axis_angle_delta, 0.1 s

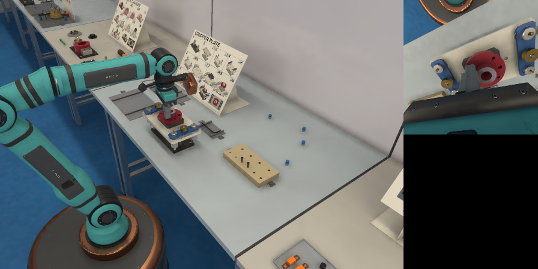R 381 45 989, 0 0 -100, -6 100 0, 0. Base. Camera 110 -1021 1700, 29 75 -59, 93 -37 -1

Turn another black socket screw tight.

position: -0.1 -0.1 -0.4; rotation: 0.00 0.00 -1.00 37.0; gripper: 0.0
base: 0.0 0.0 0.0
